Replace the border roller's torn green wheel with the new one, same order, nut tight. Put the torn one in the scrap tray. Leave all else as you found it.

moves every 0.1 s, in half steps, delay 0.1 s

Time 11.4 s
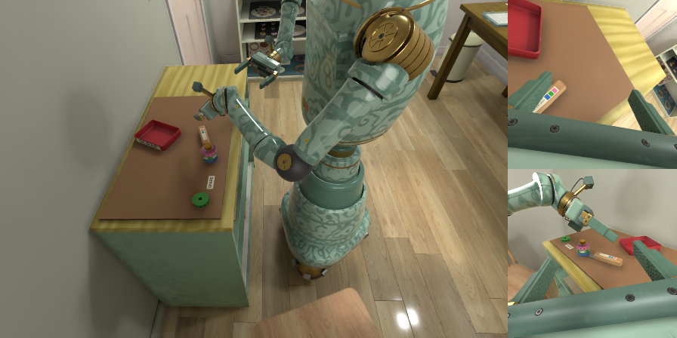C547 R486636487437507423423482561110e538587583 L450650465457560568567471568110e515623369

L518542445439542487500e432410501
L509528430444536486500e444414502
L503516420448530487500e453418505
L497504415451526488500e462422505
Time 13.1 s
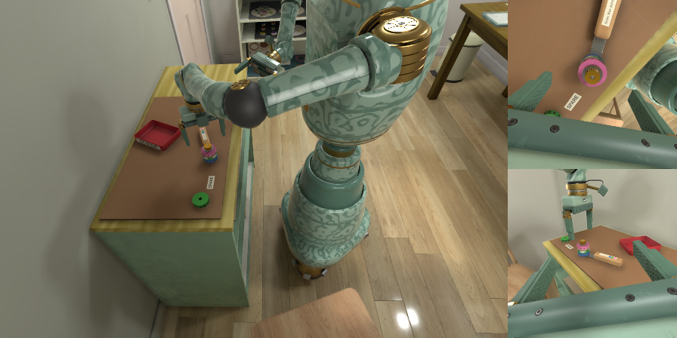C547 R486636487437507423423482561110e538587583 L451655427500600500594500535110e492582370

R500500500
R496504499502500500500
R490514498506500501500
R481524495512498503500
R471534493516496502500
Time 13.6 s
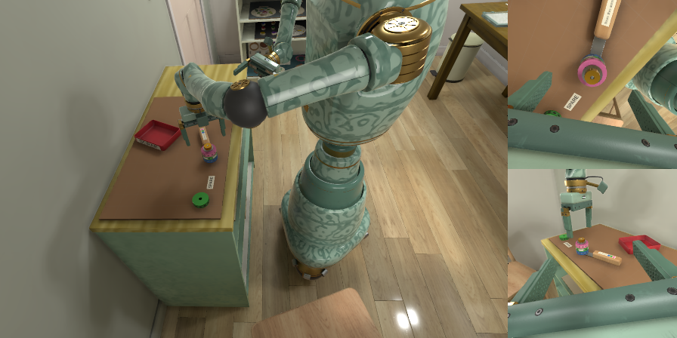C547 R485638487437508423423479560110e538588583 L451655427500600500594500535110e492582370

R464542489520496503500e486530488
R454548484524494504500e477534484
R447552481526492502500e472538481
R440554475528488503500e465542475
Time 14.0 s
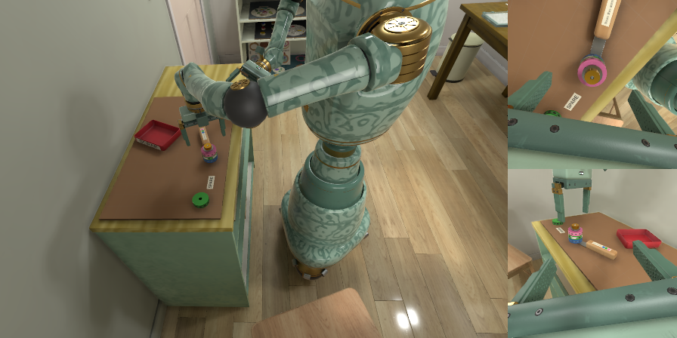C547 R476648484440518422421468553110e536594580 L451655427500600500594500535110e492582370

R436550467530484503500e456540470
R432544460532480504500e445538464
R429538453532474504500e436534457
R429528447533470506500e427526453
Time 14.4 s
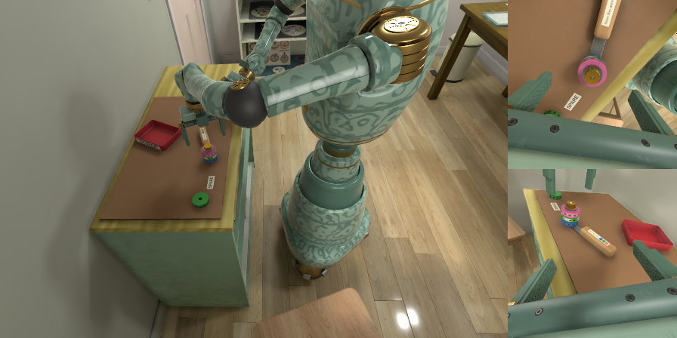C547 R462658476449533420417456535110e526603574 L451655427500600500594500535110e492582370

R427516447533468506500e418514449
R434498442531464508500e415502446
R438490450532462506500e413490445
R445484455531464500500e413478443
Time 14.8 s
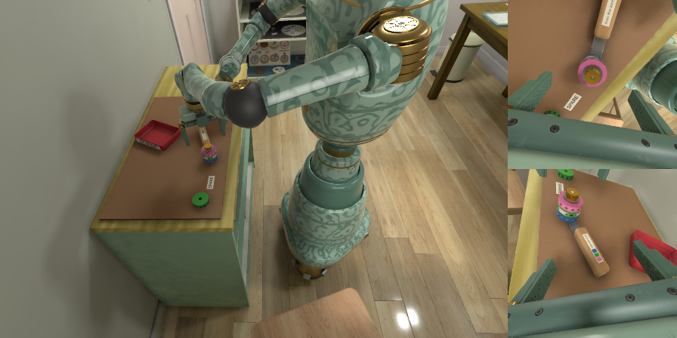C547 R447660464467550420415447502110e509607563 L451655427500600500594500535110e492582370

R458482463530468489500e418466442
R473484475525474475500e426460442
R488488489519482464500e440462450
R500488498517488459500e452466455
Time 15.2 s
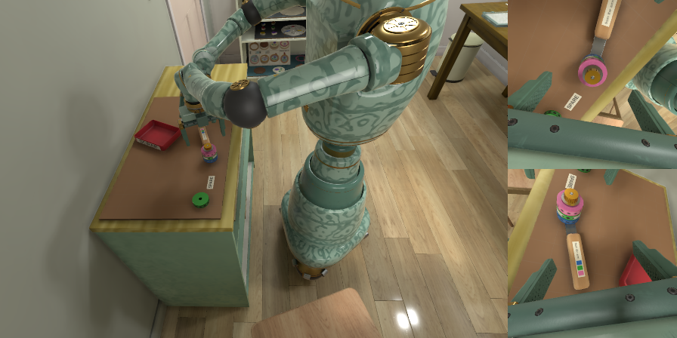C547 R439657457491567426412460474110e492601550 L451655427500600500594500535110e492582370

R508484502513494458500e464470464
R512480503508500461500e472474472
R512482503504502466500e479480478
R508482502504502474500
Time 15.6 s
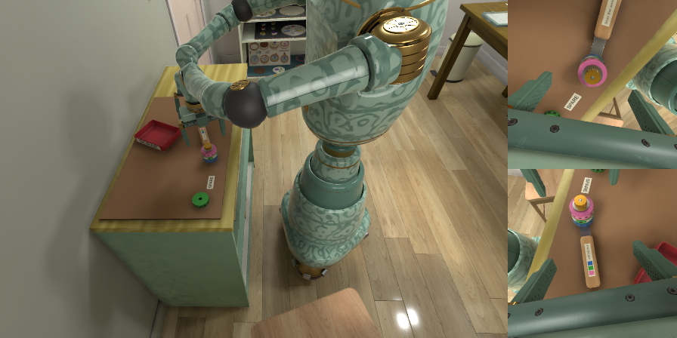C547 R441654457515572432406489468110e484595542 L451655427500600500594500535110e492582370

R504488501502500484500
R504494501500500492500
hold
hold
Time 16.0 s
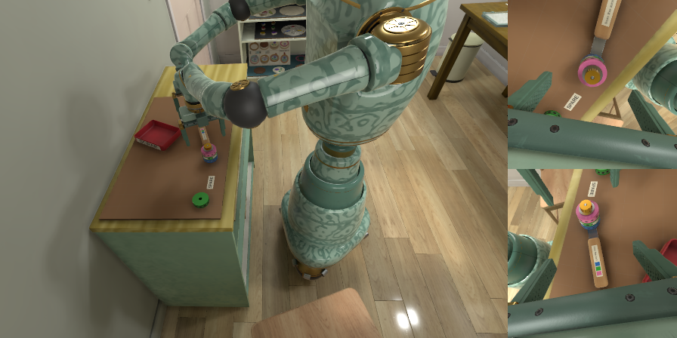C547 R441652457522570433405500469110e482593540 L451655427500600500594500535110e492582370

hold
R503512495500500500460 L500510500500500500460
R504526491500500500460 L500522500500500500460
R506544485500500500460 L500534500500500500460
R506558483502500500477 L500538502500500500471
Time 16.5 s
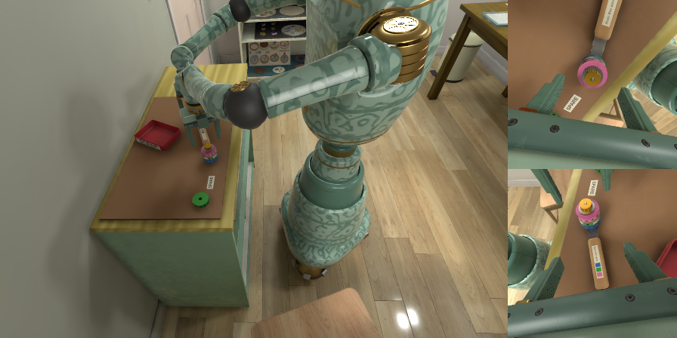C547 R442656456522570432405500469070e482596537 L451658427500600500594500535069e492585371

R509564480 L501532502
R509562482 L500522500
R508552485 L500512498
R507540489
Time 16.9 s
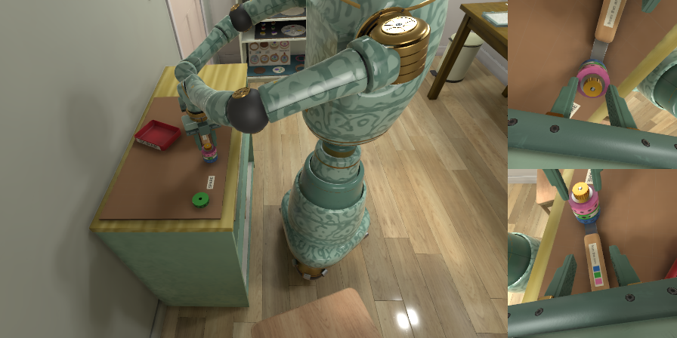C547 R443667452522571433405500469048e482601532 L450664427500600500594500535041e493588373

R504530493
R503524497
R500512498
hold
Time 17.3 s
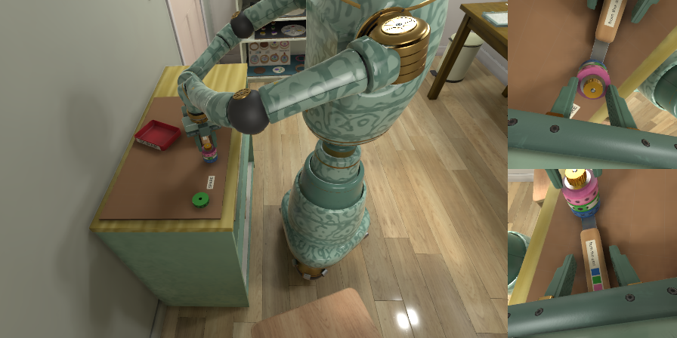C547 R444675451522571433405500469048e483605528 L451665427500600500594500535041e493588373

R502500500
R502500500500500500460 L502498500500500500460
R502500500500500500460
R500498500500500500469
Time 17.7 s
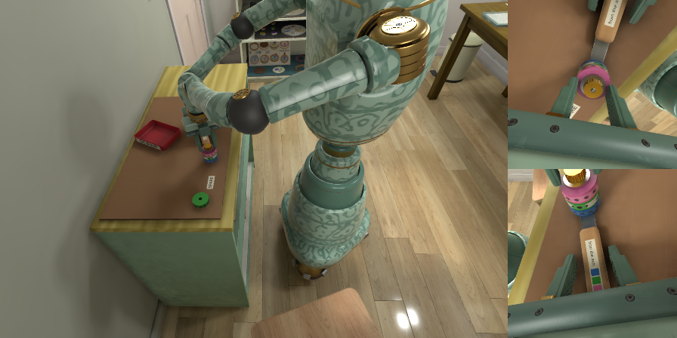C547 R444675451522571433405500469027e483605528 L451665427500600500594500535025e493588373

L500500500
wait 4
R502496499
hold
hold
L500500500500454500500
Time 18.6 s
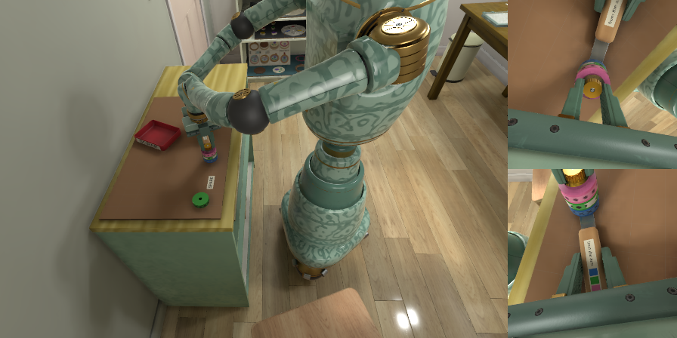C547 R444675451522571433405500469027e483605528 L451665427500600500594500535024e493588372

L500500500500408500500e495484505
L500500500498390500500
L500500500498388500500
L500500500498384501500
